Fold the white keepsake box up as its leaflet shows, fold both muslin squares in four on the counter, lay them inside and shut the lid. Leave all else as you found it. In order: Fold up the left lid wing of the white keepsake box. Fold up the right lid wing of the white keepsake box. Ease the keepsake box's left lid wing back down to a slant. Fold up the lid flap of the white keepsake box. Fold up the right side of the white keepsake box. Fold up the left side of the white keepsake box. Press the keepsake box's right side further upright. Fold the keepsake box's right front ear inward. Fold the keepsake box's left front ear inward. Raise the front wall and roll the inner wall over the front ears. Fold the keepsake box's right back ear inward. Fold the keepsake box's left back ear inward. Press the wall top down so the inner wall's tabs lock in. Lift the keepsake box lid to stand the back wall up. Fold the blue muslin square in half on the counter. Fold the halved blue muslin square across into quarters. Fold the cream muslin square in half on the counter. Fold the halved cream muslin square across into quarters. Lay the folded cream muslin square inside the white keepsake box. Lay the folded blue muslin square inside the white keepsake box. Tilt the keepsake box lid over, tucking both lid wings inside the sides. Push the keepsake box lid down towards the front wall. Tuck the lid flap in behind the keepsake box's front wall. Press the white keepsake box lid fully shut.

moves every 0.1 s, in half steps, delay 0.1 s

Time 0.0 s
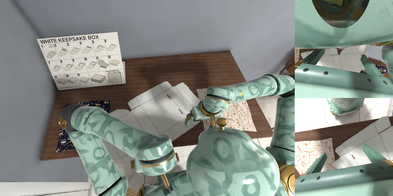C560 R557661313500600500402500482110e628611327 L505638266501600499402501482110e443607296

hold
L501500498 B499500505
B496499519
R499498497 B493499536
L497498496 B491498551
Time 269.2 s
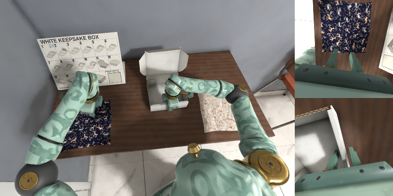C560 R527682345499600500513500401032e598643339 L436653324479598500504501600036e427609255

R498428499500494500500
R496442498500488500500
R493460496500480500500
R489474495502472501500
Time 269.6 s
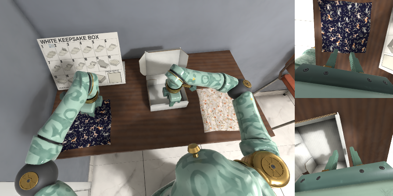C560 R527668345499600500518500402036e596634340 L436652324479598500504501600036e427609255

R487482494502468501500
R486486493501466503500
R486488493501466503500
R487488494501466503500
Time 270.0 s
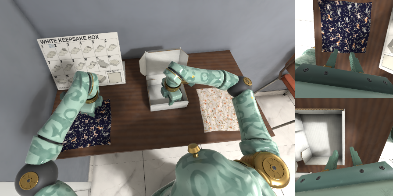C560 R524664344498600500539501408036e594630340 L436652324479598500504501600036e427609255

R487486494499466502500
R487486496501466503500
R485486495502466501500
R486488493502466501500
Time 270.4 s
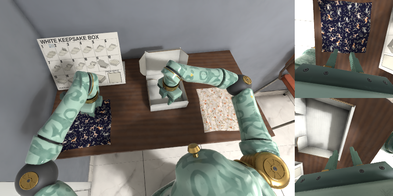C560 R521662343497600500561502421036e592627340 L436652324479598500504501600036e427609255

R486488493501466503500
R487488494501466503500
R487486494501466503500
R486486493501466503500
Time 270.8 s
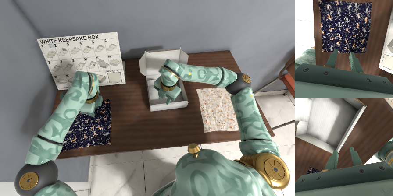C560 R518659342496600500579503439036e590624340 L436652324479598500504501600036e427609255

R486488493501466503500
R486490493501466503500
R486490493501466503500
R486488493504466502500
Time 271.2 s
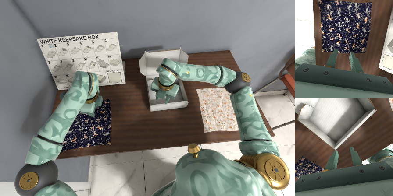C560 R515657340494600499592505460036e588622340 L436652324479598500504501600036e427609255

R484488492504466502500
R484490492503466504500
R484490492503466504500
R486490493503466504500
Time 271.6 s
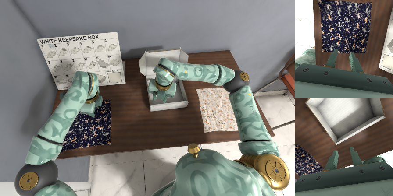C560 R512655339493600499599507485036e585619339 L436652324479598500504501600036e427609255

R486490493503468504500
R484490492503468504500
R484490492503466504500
R484490492503466504500
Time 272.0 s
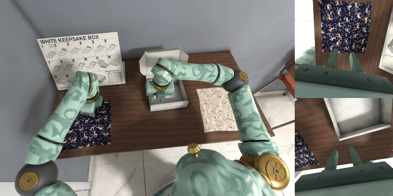C560 R508653338490600499599510509036e583618339 L436652324479598500504501600036e427609255

R484490492503466504500
R484490492503466504500
R486490493503466504500
R487490491503466504500
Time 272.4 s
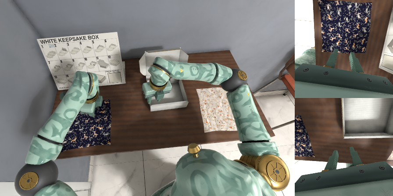C560 R505651336488599499593511534036e581616338 L436652324479598500504501600036e427609255

R485490490503466504500
R482492491504466504500
R482494491504466504500
R482494491505468503500
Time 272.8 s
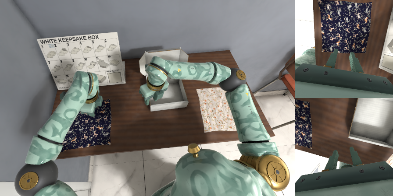C560 R501650334486599498581513557036e578614337 L436652324479598500504501600036e427609255

R480494490507468504500
R478494489507466504500
R478496489507466504500
R480496490507468504500
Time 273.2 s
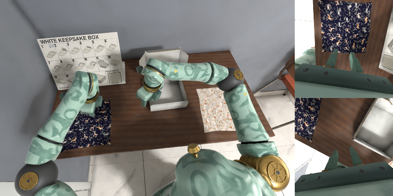C560 R497649333485599499564511576036e575613336 L436652324479598500504501600036e427609255

R480496490507468504500
R478494489507466504500
R478494489505466503500
R480496490505466503500
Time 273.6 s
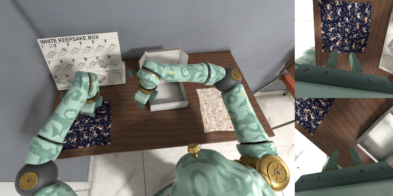C560 R492648331483598500544508589036e572611335 L436652324479598500504501600036e427609255

R480496490507466504500
R480496490507466504500
R478494489507466504500e482504496
R480494490505472503500e487504496
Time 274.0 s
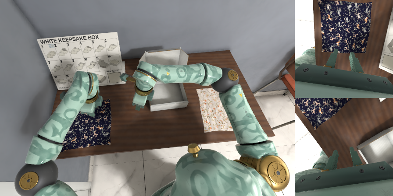C560 R488648329481598500520504598036e568610334 L436652324479598500504501600036e427609255

R486496493505478503500
R492498494504486502500
hold
hold
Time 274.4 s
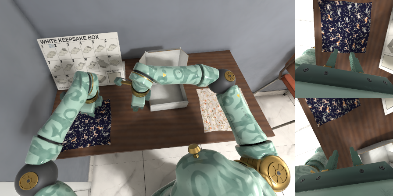C560 R485647327479598500503501600036e566610333 L436652324479598500504501600036e427608255

hold
hold
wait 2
B501500500
B502500501
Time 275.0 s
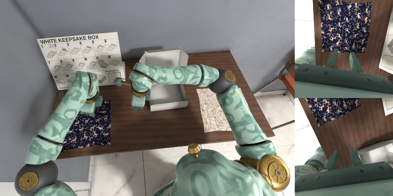C560 R485647327479598500503501600036e566610333 L436652324479598500504501600036e427608255

L500498500 B504500503
B506500504
B507499504
B509499505
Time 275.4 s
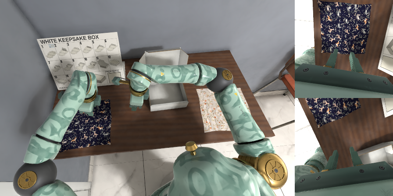C560 R483647329479598500502501600036e564610335 L434652325480598500503501600036e426608255

B510499506
B511500507
B513500507
B514499508
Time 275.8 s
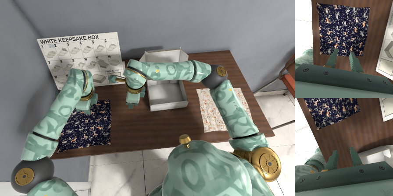C560 R479647331479598499500501600036e560610339 L430652326479598499502501600036e424608257

B515499509
B516499509
B517499509
B517499510
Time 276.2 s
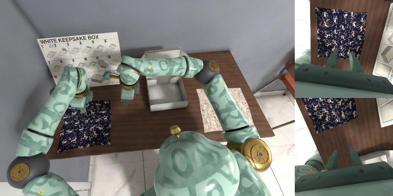C560 R473647335479598499498501600036e554610344 L424652329480598499499501600036e420608259

B518499511
B518499511
B518499510
B518499510
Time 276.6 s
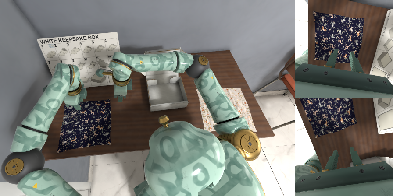C560 R465647340479598498494501600036e547610351 L417652332480598498496501600036e415608262

B518499510
B518499510
B517499510
B516499510
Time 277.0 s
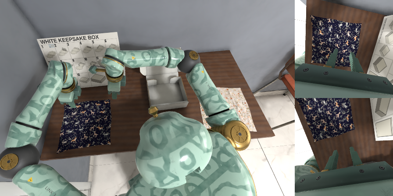C560 R458647344479598498492501600036e539610358 L410652335480598498493501600036e410608265

B515499509
B515499509
B514499508
B512500507
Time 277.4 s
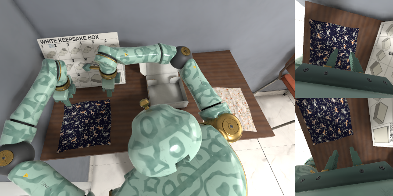C560 R452647347479598497489501599036e532610363 L404652337480598497490501600036e406608267

B511500506
B509499505
B508499505
B507500504
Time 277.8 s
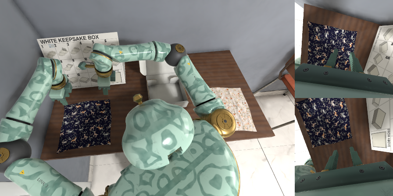C560 R448647349479598497487501599036e527610367 L400652338480598497489501599036e402608268

B505500503
B503500502
hold
hold
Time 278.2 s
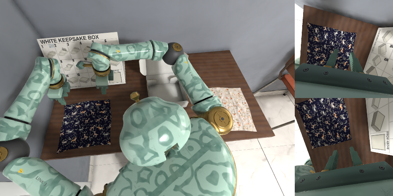C560 R446647350479598496486501599036e525610369 L398652338480598496488501599036e401608269

hold
R498510499 L496508500
R495522502 L489520504
R489538504 L480532508500498500500
R485548504500498500500 L475540510
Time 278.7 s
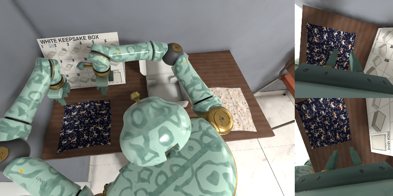C560 R445649350479598496486501599036e524612369 L397654339480598496488501599036e400610269

R483552503 L473544509502498501500
R483552503 L473546509502498501500
R485554504 L473544509
R486554506502498501500 L472544511500498500500
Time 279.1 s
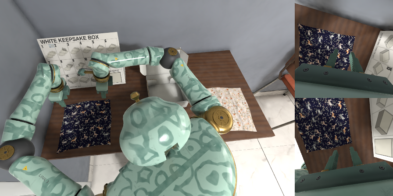C560 R441660351480598496485501599036e522618369 L391664341480598496486501599036e400616271

R484552505 L472544511
R485552504 L475546510502498501500
R487552503 L476548508
R489552504 L479548507
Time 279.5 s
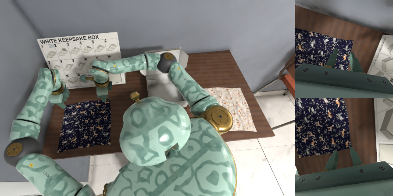C560 R438672353480598496485501599036e519625369 L385674343480598496485501599036e400622273

R490554502 L484550505
R493552501 L489548504
R496544500 L492540503
R498530499 L495528502
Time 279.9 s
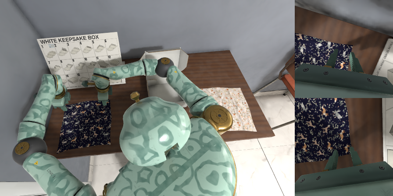C560 R436683353480598496485500599036e518631368 L381685345480598496484501599036e400628274

R501514498499498502500 L498516499
hold
R501498498500500500500
hold
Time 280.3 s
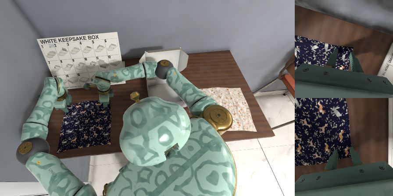C560 R435688353479598496484501599036e518634368 L380689345480598496484500599036e400631275

hold
R502502501 L501500498
R502504501 L501504498
R501504498 L500506500
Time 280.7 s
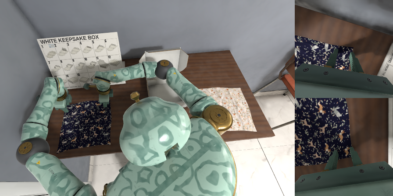C560 R435688353480598496484501599036e518634368 L380689345480598497484500599036e400631275

R501504498 L500506500
R501504498 L503504499
R500506500 L501506498
R500506500
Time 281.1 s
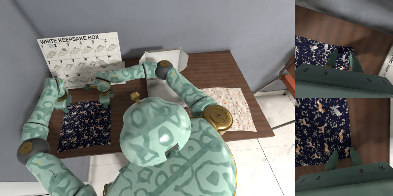C560 R435689353480598496484501599036e518635368 L380690345479598497484500599036e400631275

hold
hold
R500506500
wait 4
R500506500500500500496 L501506498498498499496
R500504500
hold
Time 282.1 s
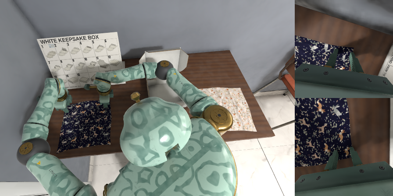C560 R435689353479598497484500599033e518635368 L380690345479598497484500599034e400631275

L501506498
hold
R500506500
hold
hold
R500504500
hold
hold
R500506500
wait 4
R500504500
L501508498
R500506500
L501506498
hold
hold
hold
R500504500
hold
R500506500
hold
L501508498
hold
L501506498
hold
hold
L501508498
R500504500
L501506498
R500506500
hold
hold
hold
L501508498
hold
L501506498
hold
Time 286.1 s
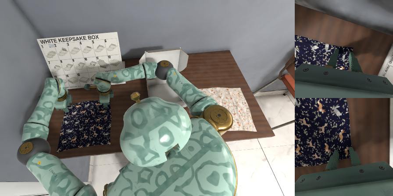C560 R435689353479598497484500599032e518635368 L380690345480598497484500599032e401631275

hold
L501508498
R500504500
L501506498
R500506500
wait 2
R500506500500500500496 L501508498498500499496
hold
L501506498
hold
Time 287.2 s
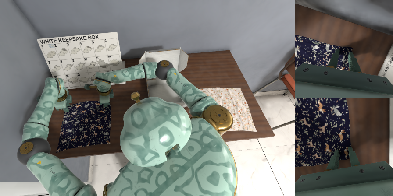C560 R435689353479598497484500599028e518635368 L380690345480598497483500599028e401631275

hold
L501508498
hold
R500504500 L501506498
hold
R500506500
hold
hold
L501508498
hold
hold
L501506498
hold
hold
hold
hold
L501508498
hold
R500504500 L501506498
hold
R501506498
hold
hold
L501508498
hold
L501506498
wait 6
L501508498
R500504500
L501506498
R500506500
hold
hold
hold
L501508498
hold
L501506498
hold
hold
hold
L501508498
R500504500498500499496 L501508498500502500496
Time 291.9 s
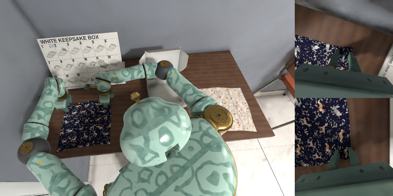C560 R435689353479598497484500599028e518635368 L380690345480598497483500599028e401631275

L501506498
R501506498 L499506497498500499500
hold
hold
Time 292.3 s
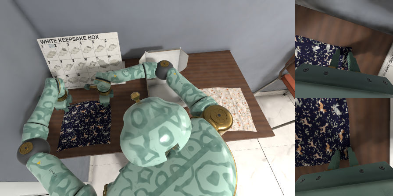C560 R435689353479598496484500599024e518635368 L380690345480598497484500599024e400631275

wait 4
R500504500
hold
R501506498
hold
hold
hold
L501508498
hold
R500504500 L499506497
hold
R501506498
hold
hold
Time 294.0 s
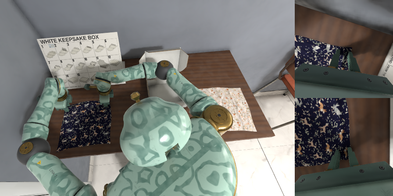C560 R435689353479598496484500599024e518635368 L380690345480598497484500599024e401631275

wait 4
R500504500 L501508498
hold
R500506500 L499506497
hold
hold
hold
L501508498
hold
hold
L499506497
hold
R501504498
L501508498
R500506500
L501506498
hold
hold
L499508497
hold
R500504500
L501506498
R500506500
hold
L499508497
R500506500500500500496 L499508497498500499496
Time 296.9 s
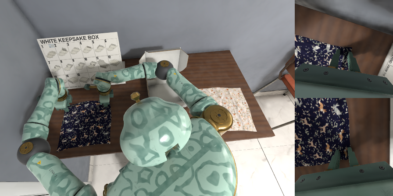C560 R435689353479598496484501599024e518635368 L380690345479598497484500599024e401631275

hold
L501506498
hold
L501508498
R501504498
hold
R500506500
